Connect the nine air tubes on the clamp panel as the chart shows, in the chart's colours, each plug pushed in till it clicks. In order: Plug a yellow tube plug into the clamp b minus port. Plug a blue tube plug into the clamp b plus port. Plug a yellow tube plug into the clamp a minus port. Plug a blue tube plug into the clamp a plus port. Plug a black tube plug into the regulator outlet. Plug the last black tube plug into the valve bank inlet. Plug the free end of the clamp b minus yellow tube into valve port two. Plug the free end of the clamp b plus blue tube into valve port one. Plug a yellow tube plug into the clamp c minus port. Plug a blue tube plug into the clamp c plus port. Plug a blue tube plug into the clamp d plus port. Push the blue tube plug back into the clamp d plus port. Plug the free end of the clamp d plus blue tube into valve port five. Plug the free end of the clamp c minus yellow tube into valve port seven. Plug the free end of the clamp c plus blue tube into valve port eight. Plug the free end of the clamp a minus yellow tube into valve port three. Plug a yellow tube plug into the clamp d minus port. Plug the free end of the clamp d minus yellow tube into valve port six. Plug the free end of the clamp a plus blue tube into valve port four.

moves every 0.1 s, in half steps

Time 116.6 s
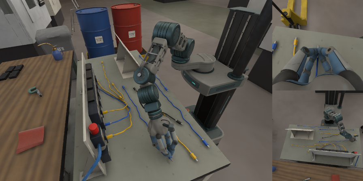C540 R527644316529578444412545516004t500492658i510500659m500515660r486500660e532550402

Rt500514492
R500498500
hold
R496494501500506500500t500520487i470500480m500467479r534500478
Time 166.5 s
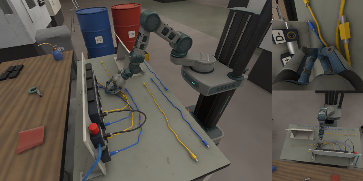C540 R441653432421559483556557440000t500492658i510500658m500508658r490500659e516547449

R548498514502514500500
R529482510502510500500
R510466502
R502460502
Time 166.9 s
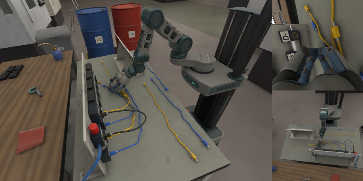C540 R447650434420559488552557436000t500492658i510500658m500508658r490500659e520542445

R500464500
R500478500
hold
hold
hold
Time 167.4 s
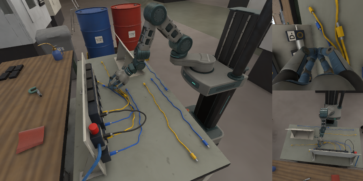C540 R447645434420559488552557436000t500492658i510500658m500508658r490500659e523538446

R475504513501494496500
R451508527501486494500
R439510536500482492500
R442512533500482492500
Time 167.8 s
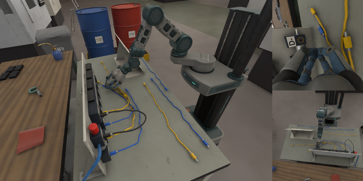C540 R441646437423562484557556440000t500492658i510500658m500508658r490500659e521541456

R457518520501486496500
R474528509500492498500
R488530499
R498524500
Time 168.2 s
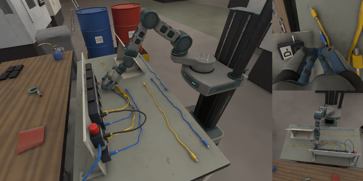C540 R433651441426564479563554445000t500492658i510500658m500508658r490500659e516547462

R515514507500506500500
R529506516500510500500
R536500516500512500500
R537500518500514500500
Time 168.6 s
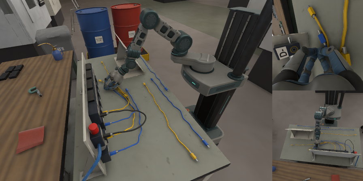C540 R438653443425564483560554441000t500492658i510500658m500508658r490500659e517546461

R533500517500514500500
R530502514500512500500
R517502508
hold
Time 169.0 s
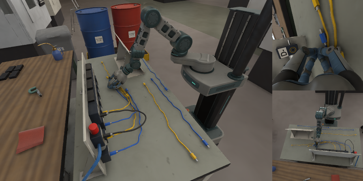C540 R443653446424564488555554437000t500492658i510500658m500508658r490500659e518544458

R502502500
hold
hold
R500500500
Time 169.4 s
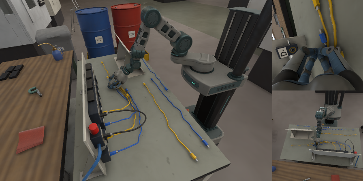C540 R444653446424564489555554437000t500492658i510500658m500508658r490500659e518544458

hold
R500484500500502500500t500523484i467500474m500467474r535500473
R500458502t500505493i487500488m500487488r514500487
R495448503500510500500t500486500i509500498m500510498r491500497
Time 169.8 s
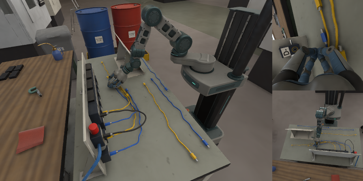C540 R444649446424564489555554436000t500491657i510500657m500509658r490500658e521541458

R491460504501522496500t500483500i516500500m500517500r484500499
R487476503501532494500
R487480505499536494500
R488478510499538496500r496500501
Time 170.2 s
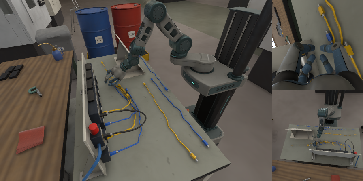C540 R442643448426567504544552427031t500475657i525500657m500525657r475500657e524536450

R488480510501536494500t500499500m500502500
R486482507501536494500
R486482509499536494500
R488480510499538496500
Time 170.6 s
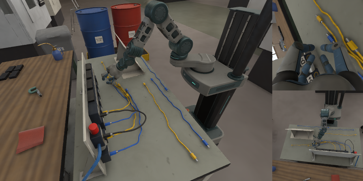C540 R439639450432570521526550417033t500474657i526500657m500526657r474500658e524536442

R488480510499536496500
R488482508499536496500
R488482510499536496500
R491486506499530496500
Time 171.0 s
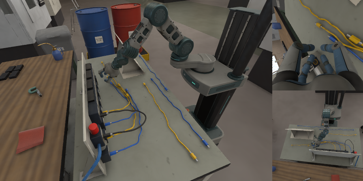C540 R437635453442573537505548413034t500474657i526500657m500526657r474500658e523537436

R493490505498522498500
R495494505498514498500
R497494504498508498500
R498496502500504500500
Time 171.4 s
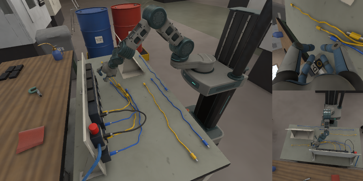C540 R436634454448574543495547412034t500474657i526500657m500526657r474500658e521539434

R498498500500504500500
hold
R500500500
hold
hold
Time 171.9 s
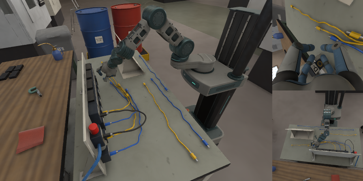C540 R436633454449574543494547412034t500474657i526500657m500526657r474500658e521539433

R502500502
R509500514500498500500
R517500526500496500500
R517500528500496500500
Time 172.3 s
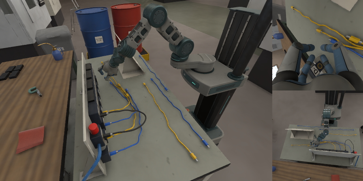C540 R438633458448574543495547412034t500474657i526500657m500526657r474500658e522538435

R512500521
R508500512500498500500
R507500508500498500500
R503500507
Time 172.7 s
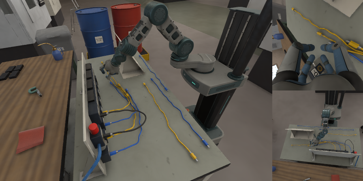C540 R440633460448574542497547412034t500474657i526500657m500526657r474500658e523536438

hold
hold
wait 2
R494512521498508500500t500505500i495500500m500495500r505500500
R487526542496518497500
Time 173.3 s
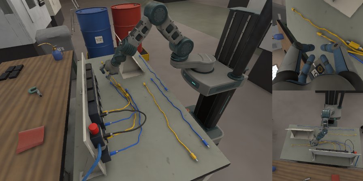C540 R440634461448574542496547412033t500474657i526500657m500526657r474500658e522537439

R479536561497526495500t500501500i499500500m500498500r502500500
R479540563497528495500t500506498i490500496m500490496r511500496
R480540557496526497500t500501499i498500499m500498499r502500499
R484540548496520499500t500505498i492500497m500492497r508500497
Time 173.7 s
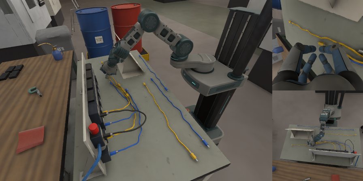C540 R435643474460577549480545413019t500481656i518500656m500518656r483500656e513546442

R490540530498512500500t500498501i503500502m500503502r496500502
R492538517
R495532505
R498524502
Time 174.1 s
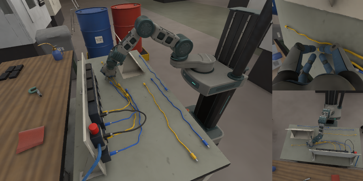C540 R433651479463578551475544414022t500479657i520500657m500520657r480500657e509553444

R500512500
Ri501500500m500501500
hold
hold
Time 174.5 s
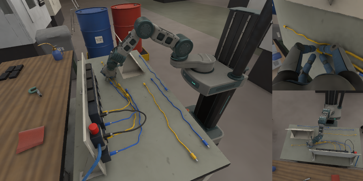C540 R433652479463578551475544414023t500479657i521500657m500521657r479500658e508554444

hold
hold
Ri501500501m500501501
hold
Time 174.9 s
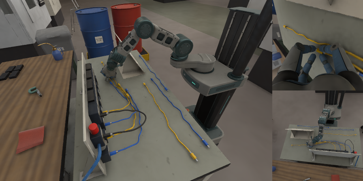C540 R433652479463578551475544414023t500479657i521500657m500521657r479500658e508553444

hold
R502502500t500501500i498500500m500498500r503500500
R500504500t500504501i494500500m500495500r505500500
Rm500495500r505500500
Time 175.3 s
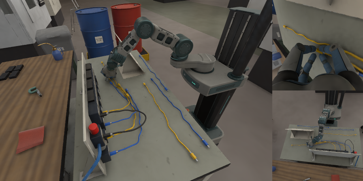C540 R434652479463578551475544414019t500481658i520500658m500519658r482500658e508554444

R500500502t500505500i494500499m500494500r505500500
Rt500506500i492500499m500493499r505500500
Rt500506500m500492499r505500500
Rt500506500i491500498m500491498r506500500
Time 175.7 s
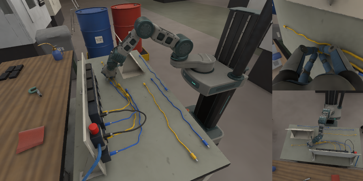C540 R434652479463578551475544414012t500488658i519500660m500518660r488500658e508553444

R500502502t500506500i489500498m500490498r506500500
R500502502t500506499i488500497m500489497r506500499
R500500502i487500497m500488497
R500498502t500506497i487500494m500487494r508500496
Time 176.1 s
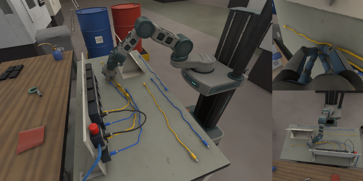C540 R434651479463578551475544414009t500490659i518500662m500518662r489500659e508553443

R500492502t500509495i482500490m500482491r513500493
R500482502t500512494i477500488m500478488r517500491
R500474502t500512494
R500470500
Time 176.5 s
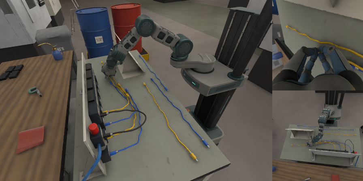C540 R434647479463578551475544414006t500491659i518500661m500516661r490500659e510551444

R500470500
R500480500
R500492500
hold
hold
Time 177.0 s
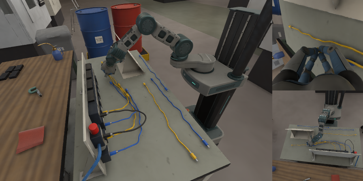C540 R434644479463578551475544414006t500491659i518500661m500516661r490500659e511549444

R515482479500494500500t500517490i468500481m500470482r526500484
R532466454500486500500t500525483i457500469m500458470r537500472
R547456430500480500500t500528480i453500464m500455465r540500467
R553456421500478498500m500455465r540500467
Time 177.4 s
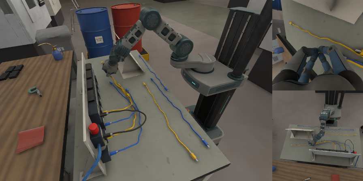C540 R439638471458578547483544412003t500492658i515500660m500514660r491500658e518541441

R555458415498476498500i455500465
R555456413498474498500i457500466m500457466
R553456411498472498500
R548456410498472498500
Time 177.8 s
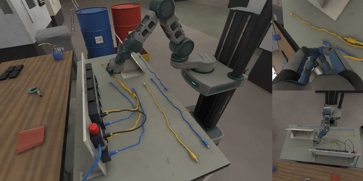C540 R450629452450578538500544410002t500493658i513500660m500514660r491500658e532530437

R544458409500472498500
R542458407500472498500
R541458404498472498500
R535460403498470498500
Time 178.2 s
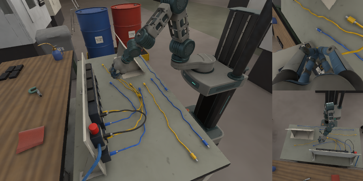C540 R458621435445578529516544412002t500493658i514500660m500514660r491500658e545524434

R530462404499468496500
R525462401500468498500
R521462400500468498500
R516464397498466498500
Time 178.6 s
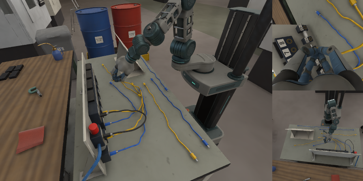C540 R465612411441579514539543419002t500493658i514500660m500514660r491500658e553521433

R507466397498464498500
R501468396498464498500
R496470395500464498500
R489472396500462500500
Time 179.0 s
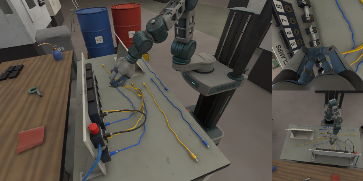C540 R466605389440580498560542432002t500493658i514500660m500514660r491500658e554521430

R482474400498462500500
R477478407498466498500
R479494434500476498500
R487508463500486500500
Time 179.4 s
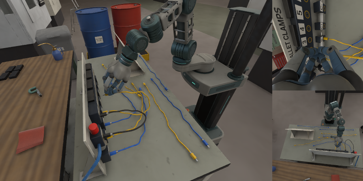C540 R462601370444581485575542448002t500493658i514500660m500514660r491500658e550524424

R493510484498492502500
R497508493
R499506496
hold
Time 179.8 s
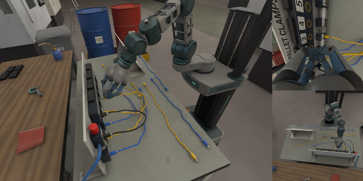C540 R461603367444581482576542451002t500493658i514500660m500514660r491500658e548525423

hold
hold
hold
hold
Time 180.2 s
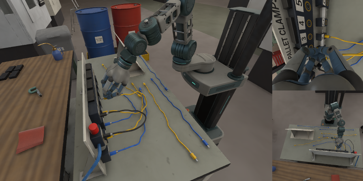C540 R461603367444581482576542450002t500493658i514500660m500514660r491500658e548525423

hold
R488498498500502500500
R479498494500504498500
R477498493500504498500
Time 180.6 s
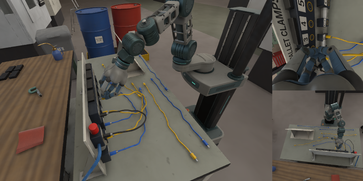C540 R458603366444581483576541449002t500493658i514500660m500514660r491500658e547525421

R481500494
R483498494
R483498494
R481500494
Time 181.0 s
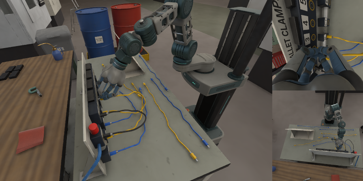C540 R457603365446582484576540449002t500493658i514500660m500514660r491500658e545527419

R482500496
hold
hold
R494500501
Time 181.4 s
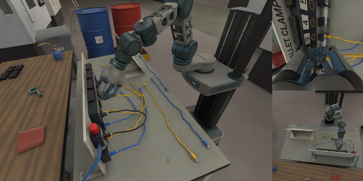C540 R457603365446582484576540449002t500493658i514500660m500514660r491500658e544527419

R501500504
R501500506
R496500507
R491500504
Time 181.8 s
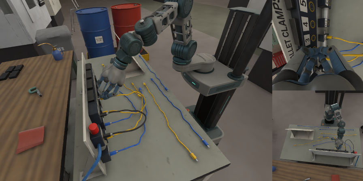C540 R457603366445582483576541449002t500493658i514500660m500514660r491500658e545526420

R486500499
R484500499
hold
hold
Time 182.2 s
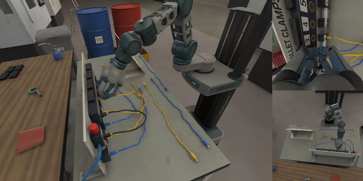C540 R457603366445582484576540449002t500493658i514500660m500514660r491500658e545527420

R496500501
R506500501
R505500497
R502500490
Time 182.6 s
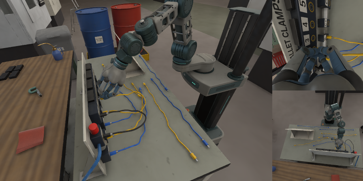C540 R457603366444581483575541449002t500493658i514500660m500514660r491500658e545526420

R492500488
R488500491
R490498498
hold
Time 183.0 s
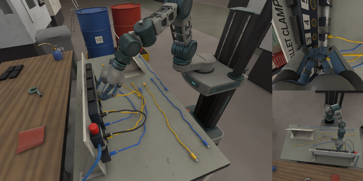C540 R456603365445582483576541449002t500493658i514500660m500514660r491500658e544527419

hold
hold
R488500498
R480498498
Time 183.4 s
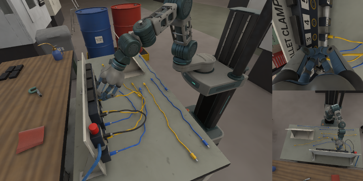C540 R455603365445582484576541449002t500493658i514500660m500514660r491500658e544527418

R475496495500500500500
R473498494
R479498494497502504500
R485498495496502511500
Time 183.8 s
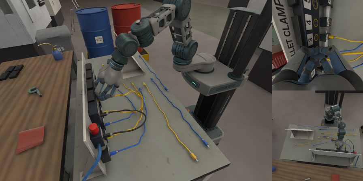C540 R454603365446582484576540449002t500492658i514500660m500514660r492500658e542528417

R487498495494500519500
R488498498491500525500
R490500498490500529500
R490500498490500527500
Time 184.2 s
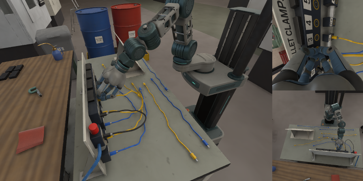C540 R454603365436574481571548448003t500493658i514500660m500514660r491500658e546526419

R494498499494500519500
R496498499
hold
hold
R496496499i457500466m500457466r539500468
